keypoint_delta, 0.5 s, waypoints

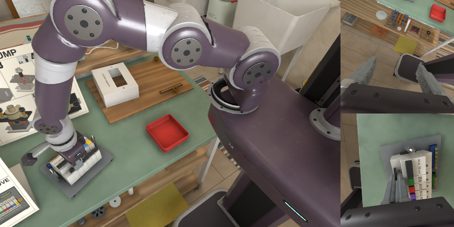R -253 614 319, 0 100 0, -81 -1 59, 4. L 198 459 -80, -43 77 47, 68 -6 73, 94. Base. Camera 1489, 4 75 66, 100 -5 0

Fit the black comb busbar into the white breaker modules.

R500500499513499490489499508 L499500499 B500500500
